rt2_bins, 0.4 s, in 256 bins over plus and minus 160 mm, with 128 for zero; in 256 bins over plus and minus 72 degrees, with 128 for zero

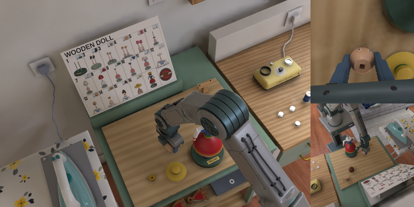R 560 44 52, -1 0 -100, -100 -3 1, 40. Camera 71 355 1201, 50 -28 -82, -60 -79 -10

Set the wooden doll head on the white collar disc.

0 123 121 197 128 128 116 174
